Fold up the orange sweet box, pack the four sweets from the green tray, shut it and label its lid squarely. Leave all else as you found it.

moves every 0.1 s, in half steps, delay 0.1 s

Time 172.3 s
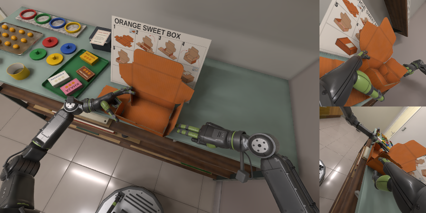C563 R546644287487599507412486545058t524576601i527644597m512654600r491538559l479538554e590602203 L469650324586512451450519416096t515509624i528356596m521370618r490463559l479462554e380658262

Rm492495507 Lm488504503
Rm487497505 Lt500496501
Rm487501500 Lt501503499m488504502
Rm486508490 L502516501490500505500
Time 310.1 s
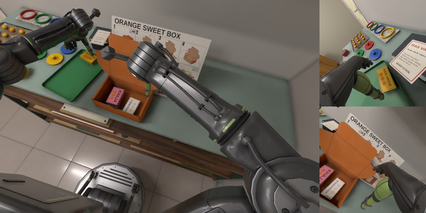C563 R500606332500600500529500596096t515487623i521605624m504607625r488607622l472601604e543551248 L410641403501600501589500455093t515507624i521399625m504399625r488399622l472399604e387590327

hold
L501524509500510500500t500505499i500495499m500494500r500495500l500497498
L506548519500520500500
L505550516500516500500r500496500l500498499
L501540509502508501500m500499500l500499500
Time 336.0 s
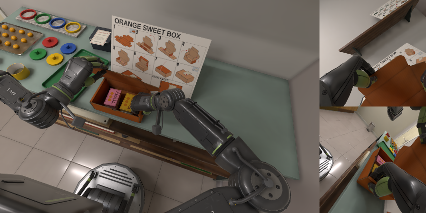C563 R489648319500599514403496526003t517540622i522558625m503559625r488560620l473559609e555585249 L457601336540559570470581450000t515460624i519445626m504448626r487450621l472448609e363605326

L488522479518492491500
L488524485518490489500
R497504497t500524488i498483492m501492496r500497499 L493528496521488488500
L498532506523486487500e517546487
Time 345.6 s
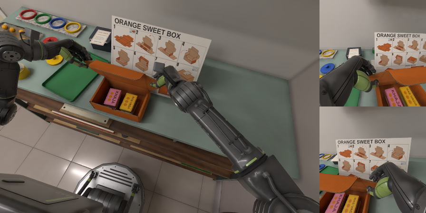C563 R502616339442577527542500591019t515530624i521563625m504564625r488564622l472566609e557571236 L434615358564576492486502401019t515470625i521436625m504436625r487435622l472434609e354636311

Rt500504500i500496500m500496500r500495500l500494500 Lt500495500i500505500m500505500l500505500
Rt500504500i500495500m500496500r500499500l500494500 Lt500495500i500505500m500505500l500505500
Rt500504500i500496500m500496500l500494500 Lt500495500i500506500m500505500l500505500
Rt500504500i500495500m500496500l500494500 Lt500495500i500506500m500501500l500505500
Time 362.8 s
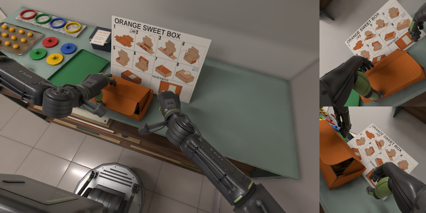C563 R509637324495594534485465593021t515528625i521565625m504563625r488566621l472566609e561584224 L456629331509597523465525410079t515504623i521411625m503411625r487411621l473411609e372581327

Rt500505500i500495500m500495500r500496500l500494500 L500494500493500502500t499494501
Rt500505500i500495500m500495500r500496500l501494500 Lt499494501
Rt500505500i500495500m500495500r500496500l501494500 L497498501t500494501l500501500
Rt500506500i500495500m500495500r500496500l500495500 Lt500494501l500502501
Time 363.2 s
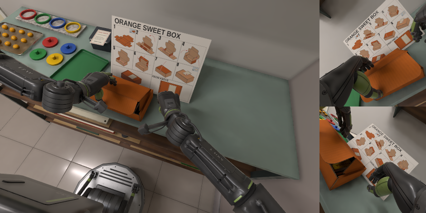C563 R509637324494594534485465593009t515534625i521559625m504557625r488561621l472558609e561584224 L456628331507598519465520409075t515501624i521411625m503411625r487411621l473409608e372580327

Rt500506500i500495500m500495500r500496500l500497500
Rt500506500i500495500r500496500 Lt500495500
Rt500505498i499497499m500498499r500493500 Ll500498500
Rt501517493i499490496m500495497
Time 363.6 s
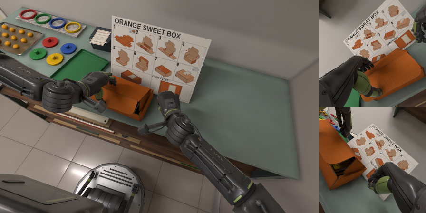C563 R509637324494594534485465593000t515540625i521553626m504551626r488556621l472553609e561584224 L456628331507598519465520409071t515497625i521411625m503411625r487411621l473411609e372580327

Rt504530485i498483493m501492496 L497500501
Rt503522490i499487495m500494497
Rt502512496i498492497m500497499
Rt500500499i497499499m500499500 Lt499498500
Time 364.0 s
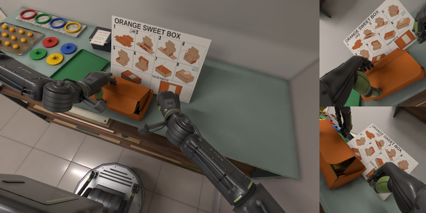C563 R509637324494594534485465593000t515548622i525550625m504550625r488551621l472553609e561584224 L456628332507598519465520409070t515496624i521411625m503411625r487411621l473410609e371581327

Rt500498500i499499499m501500500
Rm500499500 L497500497t500488500i500506500m501511500r500511500l499504500
L495504496t500489500l499504500
Rm499500500 L495506496503502499500t500495500i500505500m500505500r500505500l499502500
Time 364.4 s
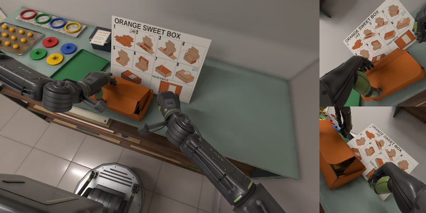C563 R509637324494594534485465593000t514544623i522552625m504550625r488551621l472553609e561584224 L456628331507598519465520409067t515494624i521412625m504413625r487413622l473412609e371581327

L497506497507502498500t500496500i500505500r500502500l499498499
L497508497509500497500i500505500l499497498
L496508499512500496500t500496500l499494498
Rm501500500 L497506501515500494500t500498500i500501500m500501500r500503500l499492498
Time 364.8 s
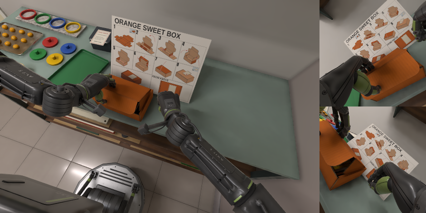C563 R509637324494594534485465593000t514544623i522552625m503550625r488551621l472553609e561584224 L456630331509597523465525410055t515488625i521419625m504418625r487420622l473417611e372582327

L497506501515500494500t500493500i500503500m500502500r500503500
L497508501515500494500i500502500e511504499
Rm500499500 L499508502515500494500t500492500i500503500m500503500r500503500
L499506502515500494500t500493499i500504500m500503500r500501500
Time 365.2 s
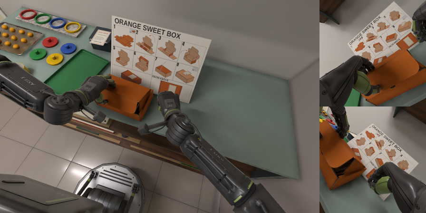C563 R509637324494594534485465593000t514544623i522552625m504550625r488551621l472553609e561584225 L456631332513593533466536413051t516486625i521421625m504419625r487423622l472410609e372583328

L499506504515500494500t500493499i500504500m500503500r500501500
Rt500501500 L499506504515500494500t500493499i500504500m500503500r500501500
L499506502515500494500t500494500
L497508501512500496500t500497500i500501500
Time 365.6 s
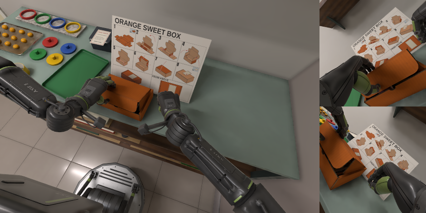C563 R509637324494594534485465593000t514544623i522552625m504550625r488551621l472553609e561584225 L456632333517589543468546417047t515484624i521423625m504422625r487424622l472410609e374585328

L499506502512500496500t500498500m500500499
Ri500499500 L499506502512500496500t500499500
L499506502512500496500
L497504501509500497500t500500499i500499500e508500501
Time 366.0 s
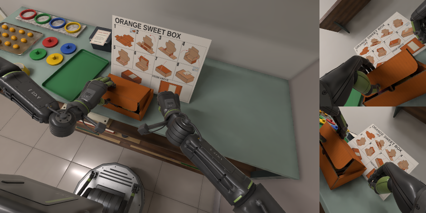C563 R509637324494594534485465593000t514544623i522553626m504550625r488551621l472553609e561584225 L457633333520584551470555422046t515484624i521424625m504423625r487425622l472410609e376587328

L497502501505500497500m500500501
hold
Ri499498499 L498500499t500500501i500499500m500499501r500496500l500505501
L498500499m500499500l500507500
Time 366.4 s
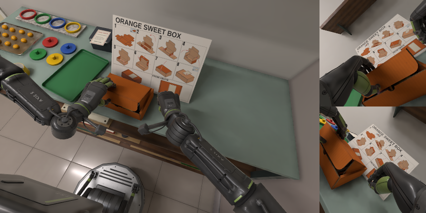C563 R509637324494594534485465593000t514544623i523553626m504550625r488551621l472553609e561584225 L457633334521581555470559425047t515485624i521423625m504422625r487425622l472410609e376587328

Lr500497500
hold
Ll500502500
L498498499t500499500
Ll500502500
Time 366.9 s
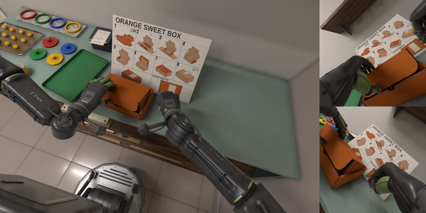C563 R509637324494594534485465593000t514544623i522553626m504550625r488551621l472553609e561584225 L457633333521581555470559425049t515485625i521422625m504422625r487421622l472418609e377587328

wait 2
Rt500500499
Lt500498500
hold
R501498498
Rt500501500
hold
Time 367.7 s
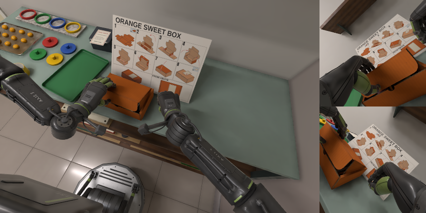C563 R509637323494594534485465593000t514543623i522552625m504549625r488551621l472553609e561584224 L457633333521581555470559425049t515485625i521422625m504422625r487421622l472419609e377587328

hold
L498506499505500497500
L497510497509500497500t500497500
L497512497510500495500
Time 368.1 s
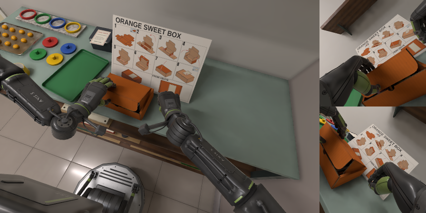C563 R510637323494594534485465593000t514543623i522552625m504549625r488551621l472553609e561584224 L457633333522580556471560425048t515485625i521422625m504422625r487421622l472419609e377588328

L497512497510500495500
hold
hold
Lt501500500
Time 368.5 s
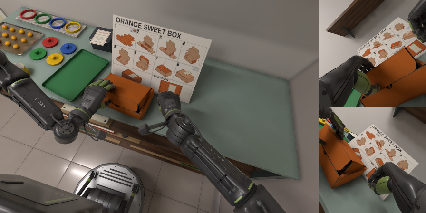C563 R510637323494594534485465593000t514543623i522552625m504549625r488551621l472553609e561584224 L457635333524576561473565429048t514483624i521421625m504421625r487421622l472419609e379591328

Rt500502500
Lt501506500i500495500m501495500r500494500l500494500
L498502499492500504500t501508500i500494500m501494500
L497502497483500507500t501508500i500494500
L497500497480500508500t501505500i500498500m500499500
L495500496480500508500e490488499
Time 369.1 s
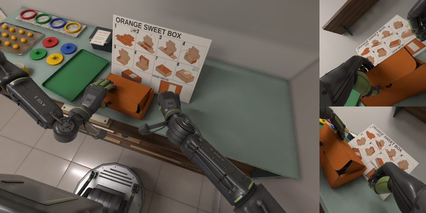C563 R510637324494594534485466593000t514544623i522552625m504550625r488551621l472553609e561584224 L456636332522580556471560425060t515491624i521415625m505415625r487416622l472413609e377590328

Rt500501499 L495500496478500508500i500501500m499501500
L497498495478500508500t500499500r500503500l500504500
L497498495478500508500t500490500i500504500m500502500r500505500l500505500
L497500497478500508500
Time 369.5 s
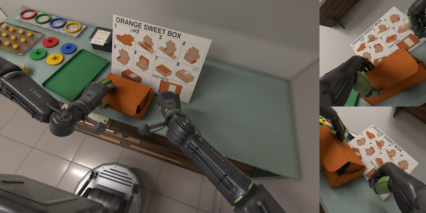C563 R510637323494594534485465593000t514543623i522552625m504550625r488551621l472553609e561584224 L456636331517589542467545417065t516495624i521414625m504414625r487416622l473414609e375588328

L496496494480500508500m500503500e489486501
L496494492478500508500t499495500i500504500m500504500r500503500l500502500
L496492492478500508500t499496500i500505500m500505500r500503500l500503500
L494494492480500508500t500496500
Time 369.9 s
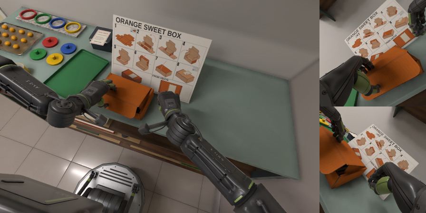C563 R510637324494594534485465593000t514543623i522552625m504550625r488551621l472553609e561584224 L456636330511596527465529411055t516485624i521417625m504415626r487420622l473418609e373585328

L496496494488500504500t500507500i500497500m500500499r500494500l500494500
L497498497r500493500
Ri500498500 Lt500507500i500495500l500494500
Li500498500
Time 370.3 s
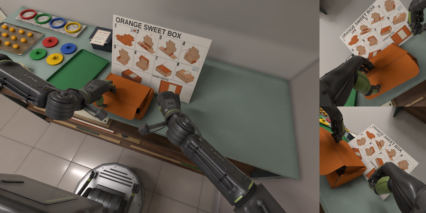C563 R510637323494594534485465593000t514543623i522552625m504550625r488551621l472553609e561584224 L455635329507598518464519409057t515488625i521417626m504416625r487417622l472415609e372584328

Li500500499
L497498501507500498500i500501500m500500501
Rt500502500i499498499 L497498501514500496500
L498498499515500492500e502498501
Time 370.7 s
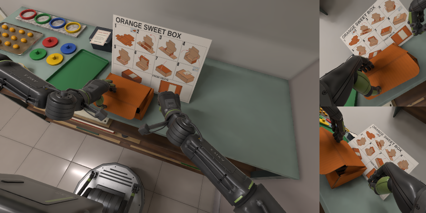C563 R510637323494594534485465593000t514543623i522552626m504550625r488551621l472553609e561584224 L455635329508598520464521409060t515491624i521416625m504415625r487415622l472413609e372584328

L498498499515500492500
L498498499515500494500
L498500499512500496500
L499500502509500497500
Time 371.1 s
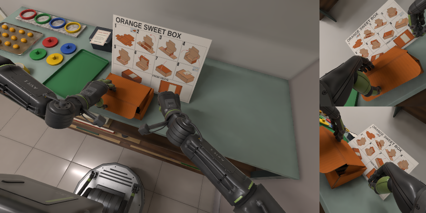C563 R510637323494594534485465593000t514543623i522552626m504550625r488551621l472553609e561584224 L455635329512594531465533412061t515491624i521416625m504415626r487415622l472413609e373585328

L499500504508500496500
L499500504505500497500
L499500504505500497500t500498500
L501500504505500497500
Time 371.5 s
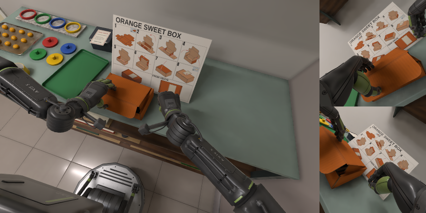C563 R510637323494594534485465593000t514543623i522552626m504550625r488551621l472553609e561584224 L455635330514592536466539414062t515492624i521416625m504415626r487415622l472413609e374586328

Lt500497500
L501496504
L500494506499500502500
L500492506497500501500t500496500
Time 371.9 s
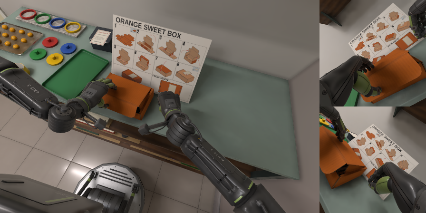C563 R510637323494594534485465593000t514543623i522552626m504550625r488551621l472553609e561584224 L456635331515591538467541415062t515492624i521416626m504415626r487415622l472413609e374586328

L500492506496500501500
L500492506496500501500
L500494506496500501500t500496500
L500494506496500501500
